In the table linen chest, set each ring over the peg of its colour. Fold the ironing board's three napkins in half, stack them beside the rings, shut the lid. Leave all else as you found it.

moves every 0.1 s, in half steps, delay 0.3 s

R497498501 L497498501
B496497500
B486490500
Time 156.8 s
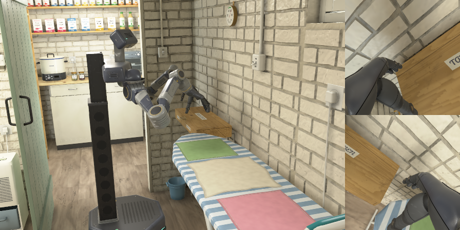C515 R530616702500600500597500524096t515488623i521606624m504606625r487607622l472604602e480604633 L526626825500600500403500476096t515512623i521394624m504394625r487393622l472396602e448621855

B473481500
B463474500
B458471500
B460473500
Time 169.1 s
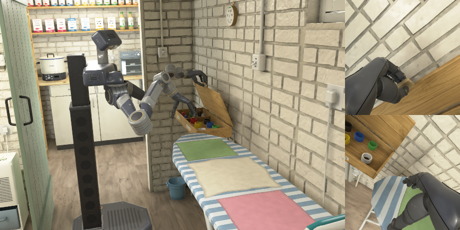C515 R510616680500600500597500524096t515488623i521606624m504606625r487607622l472604602e460604610 L549591777558580514422559481005t515463624i521443625m505443625r487442622l472447609e456618808

L544496513496498510500
L540498511498500511500
L538500512497500508500
L531502510499498506500
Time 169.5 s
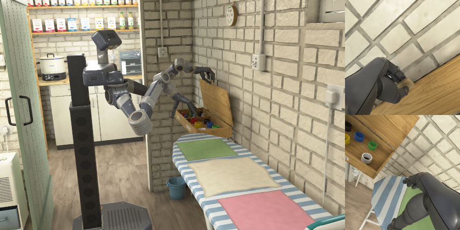C515 R510616680500600500597500524096t515488623i521606624m504606625r487607622l472604602e460604610 L560588780549586512416551479005t515463623i521443625m504443626r487442622l472447609e463608805

L525504509500498504500
L519504507501500503500
L513506506499500502500
L507506504500498500500
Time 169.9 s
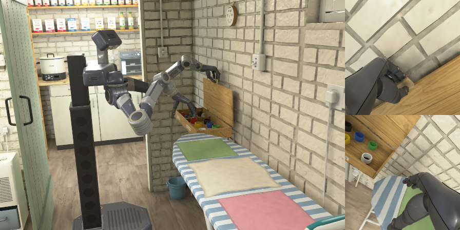C515 R510616680500600500597500524096t515488623i521606624m504606625r487607622l472604602e460604610 L568587782543590510413544479005t515463623i521442626m504443626r487441623l472447609e467600801

Lt502490497i500508498m500509496
hold
hold
L499506502t502492498i499506498m501506497r501505498
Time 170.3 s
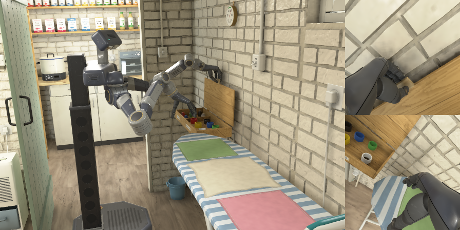C515 R510616679500600500597500524096t515488623i521606624m504606625r487607622l472604602e460604610 L571587783541591510412542479005t515462623i521442626m504442626r487441623l472447609e468597800

L501504503t501497499i500502499m500502499r500502499
L501502503t500501500i500499500m500499500r500499500l500499500
L501498503t500502500i500498500m500498500r500498500l500497500
L499490502t500503500i500497500m500496500r500497500l500496500
L501482503i500496500r500496500l500496500
L501476503t500502500m500495500r500497500
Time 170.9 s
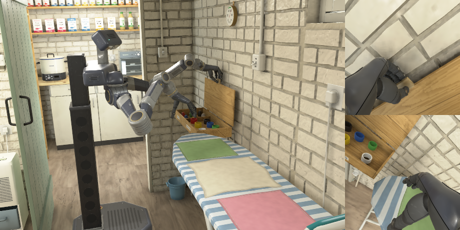C515 R510616680500600500597500524096t515488623i521606624m504606625r487607622l472604602e460604610 L571587783541591510412542479007t515464623i521441626m504442626r487440623l472447609e468597799

L501474503m500494501e503476502
L496472502m500493501
L495472504m500491501
L496482502t500498500
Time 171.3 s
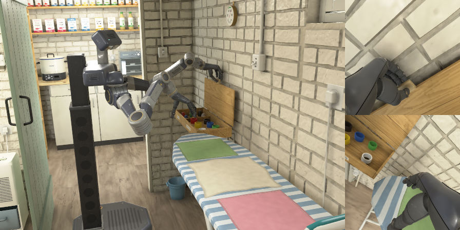C515 R510616679500600500597500524096t515488623i521606624m504606625r487607622l472604602e460604610 L571585783541591510412542478013t515468624i521438626m504442625r487436623l472442609e469595799

Lm500493501
Lm499493501
hold
L493498503
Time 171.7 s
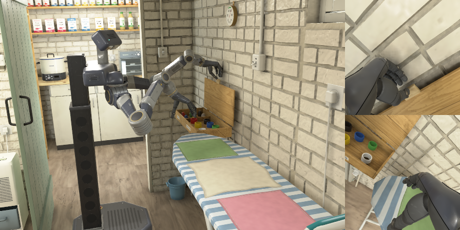C515 R510616679500600500597500524096t515488623i521606624m504606625r487607622l472604602e460604610 L571580783541590510412543478015t515468624i521437626m504439625r487436623l472442609e469592799

L463498496
L431500490502502501500m500496501
L425502488502510504500t500501500m501502500r500499499l500493500
L437510491506518506500t500502500i500500499m501504499r500500499
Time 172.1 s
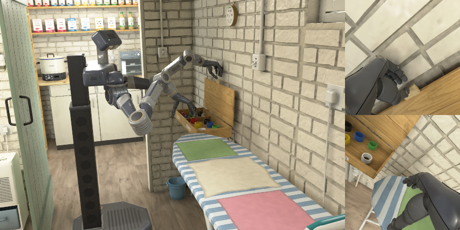C515 R510616679500600500597500524096t515488623i521606624m504606625r487607622l472604602e460604610 L569580782542590510412543478016t515466624i521437626m503434626r487436623l472442609e469592799

L449524494509524508500m500505499
L456538499511528509500m500503499r500501500
L462546500510530511500t500501501
L467550503510528511500
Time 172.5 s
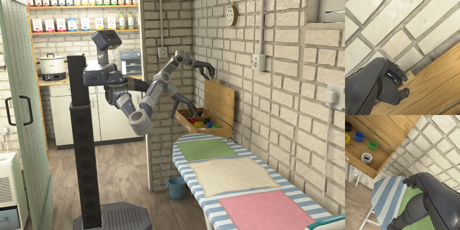C515 R510616680500600500597500524096t515488623i521606624m504606625r487607622l472604602e460604610 L555582779540591509410541488016t515467624i521437626m504435626r487436622l472436609e465599805

L472550504509528508500l501500500e475530525
L477548502509528508500
L483546504509530508500
L487544506507530507500
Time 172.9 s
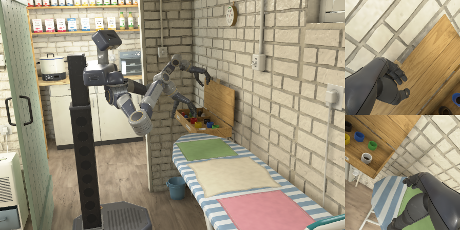C515 R510616680500600500597500524096t515488623i521606624m504606625r487607622l472604602e460604610 L548593779535593509407534511017t514469625i521437625m504437625r487437622l472435609e460607810

L489544507507528507500
L488546504507528507500
L488546504507530507500
L490546505507530507500
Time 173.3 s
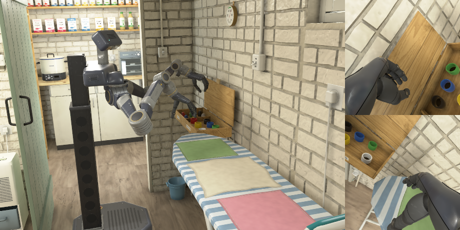C515 R510616680500600500597500524096t515488623i521606624m504606625r487607622l472604602e460604610 L544603780532595507410527534017t514469625i521437625m504437625r487437622l473435609e455613814

L491546506508530505500
L493550507508530505500
L495550508507528507500
L496546507506526506500
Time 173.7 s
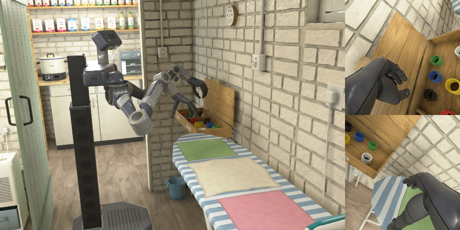C515 R510616680500600500597500524096t515488623i521606624m504606625r487607622l472604602e460604610 L542614781528596507419520555017t514469625i521437625m504437625r487437622l473435609e452617815

L495528504503518502500
hold
hold
hold
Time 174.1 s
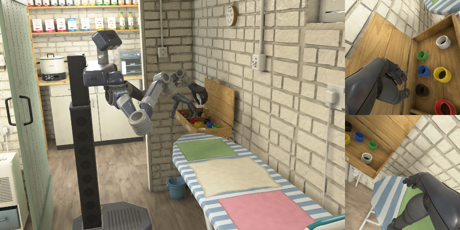C515 R510616680500600500597500524096t515488623i521606624m504606625r487607622l472604602e460604610 L542624782525597506432514572017t514469625i521437625m504437625r487437622l473435609e450619815

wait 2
Lt500505501i500494502m500498501r500501499
Lt500518502i501480503m500487502r501511493l501504498
Lt500532501i502468501m501471502r502523474l505519487
Lt501536498i502468498m502467501r503523455l507527469
Lt501527496i501477496m502470498r501510456l505520459
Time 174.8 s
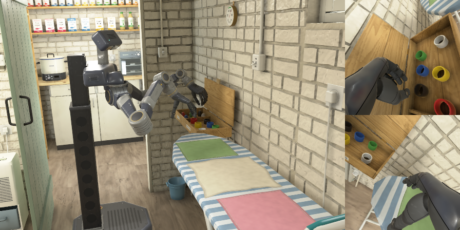C515 R510616680500600500597500524096t515488623i521606624m504606625r487607622l472604602e460604610 L541625782526596506433514573018t514469625i521436626m504437625r487437622l473435609e450620815

Ll501506468
Lr500498492
Lr500500498l500500495
Lr500500498l500500498
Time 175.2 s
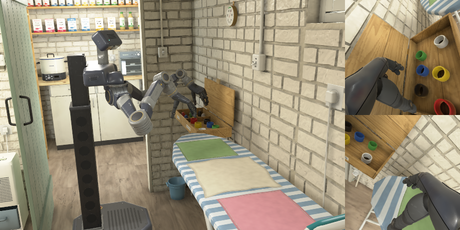C515 R510616680500600500597500524096t515488623i521606624m504606625r487607622l472604602e460604610 L541625782526596506433514573085t515503625i523401626m505406628r490462585l479460587e450620815

hold
Li499497499m500508500
Li496497499m499531494
Li494498499m499554474l501500499
Li494500499m500550458r500500499l501500498
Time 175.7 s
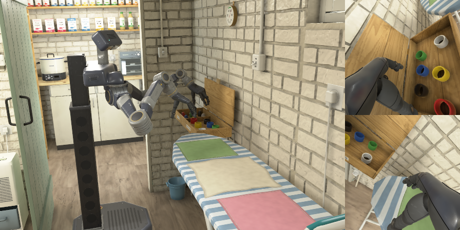C515 R510616680500600500597500524096t515488623i521606624m504606625r487607622l472604602e460604610 L541625782526596506433514573096t515512623i523397625m506394625r490460567l478461562e450620815

Li496500500m501529457
Ll500500499
hold
hold
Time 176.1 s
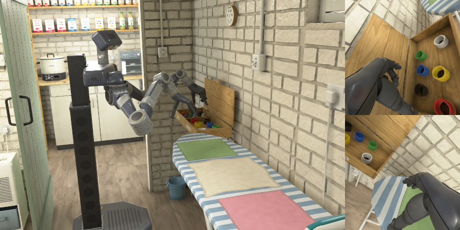C515 R510616680500600500597500524096t515488623i521606624m504606625r487607622l472604602e460604610 L541625782526596506433514573076t515512623i517395624m505447601r490460567l479461561e450620815

Lm500500499
L501504498504498500500t500489502i500511502
L509516496513492499500t500483502i500517502e504494498
L517528492521486497500t500485501i500516501e505496496
L519534493524486496500t500489500i500511500
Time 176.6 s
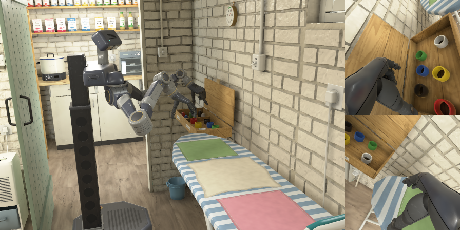C515 R510616680500600500597500524096t515488623i521606624m504606625r487607622l472604602e460604610 L541625782526596506433514573072t515512623i516394624m506457575r490460566l479461560e450620815

L518534494523486493500t500492500i500504500
L517536496520486494500i499504500
L514538500518490494500t500496500i500504500m500500499l500500499
L515540502511492493500t500502500i499500500m501500500
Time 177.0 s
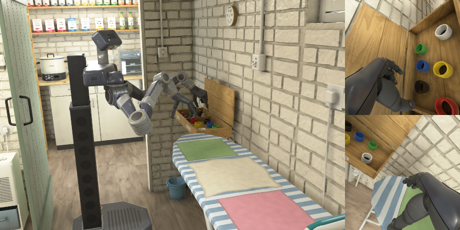C515 R510616680500600500597500524096t515488623i521606624m504606625r487607622l472604602e460604610 L545630782526594521427505568045t515495625i516413626m506456574r490460566l479461560e451619814

L514544504509494494500t500500499i500502500m501500500
L512546503509494494500t500493499i500508499m500500499r500500499l501499499
L511540502506494494500t500499500i500501500m499500500r500499500l501500500
L503520502
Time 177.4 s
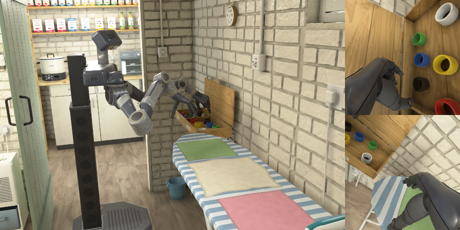C515 R510616680500600500597500524096t515488623i521606624m504606625r487607622l472604602e460604610 L549639782528589535421500562038t515490625i515417626m506456574r490460566l478461559e451622812

L499504502501500498500m500500501r500500501l500500501
hold
hold
L497508501
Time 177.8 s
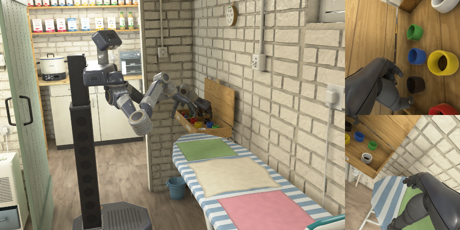C515 R510616680500600500597500524096t515488623i521606624m504606625r487607622l472604602e460604610 L552647783529587540419500559036t515488625i515419626m506456574r490459566l479461559e450625810

L497518501
L497522501
L497520501
L500520500
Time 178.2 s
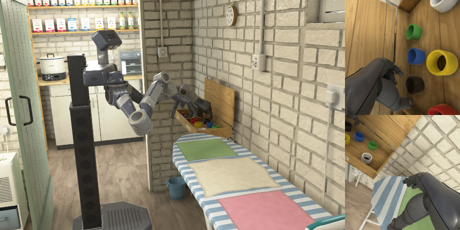C515 R510616680500600500597500524096t515488623i521606624m504606625r487607622l472604602e460604610 L552648783530587540419500559038t515490625i515417626m506456574r490460566l479461560e450626809

L500520500
L497512501
hold
L497498501
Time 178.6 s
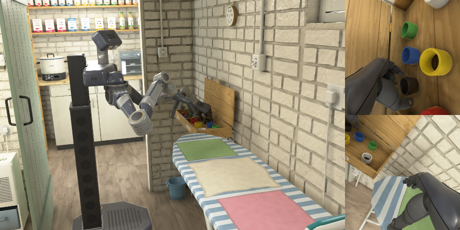C515 R510616680500600500597500524096t515488623i521606624m504606625r487607622l472604602e460604610 L552652783530586540419500559038t515490625i515417626m506456574r490460566l479461560e449628809

hold
Lt500496500i500504500
Lt500495500
Li500505500
Lt500496500i500505500
Lt500496500i500506500
